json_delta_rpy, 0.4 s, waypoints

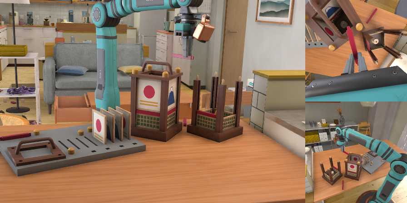R 549 137 347, 2 0 -100, -27 96 0, 12. Camera 1846 -696 519, -86 45 -24, 46 89 3

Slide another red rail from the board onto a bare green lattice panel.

{"arm": {"position": {"x": 12.9, "y": 168.4, "z": -20.6}, "rotation": {"roll": 1.3, "pitch": -1.0, "yaw": 0.5}, "grip": 0.00}}
